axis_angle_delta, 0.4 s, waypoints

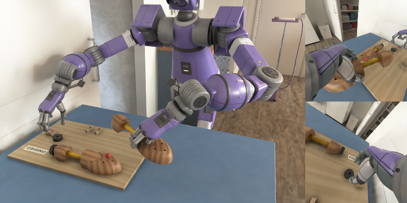R 597 -330 75, 0 0 -100, 100 -9 0, 54, tips 15 12 124, 24 81 125, 7 81 125, -10 40 66. L 583 63 125, -22 -52 -82, -95 31 6, 55, tips 15 -11 124, 24 -80 125, 7 -82 126, -10 -43 55. Base. Camera 1166 415 559, -80 -43 -41, -47 88 -1

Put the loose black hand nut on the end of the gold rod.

right position: 0.0 -0.2 -1.0; rotation: 0.02 -0.30 0.95 0.5; gripper: 5.4; thumb: 0.0 0.0 0.0; index: 0.0 0.0 0.0; middle: 0.0 0.1 0.0; ring: 0.0 0.0 0.0
left position: 0.0 0.0 0.1; rotation: -0.99 0.10 -0.08 0.1; gripper: 4.1; thumb: 0.7 -5.6 -2.2; index: -0.4 3.2 -0.8; middle: -0.1 2.8 -0.9; ring: 0.0 0.0 0.0
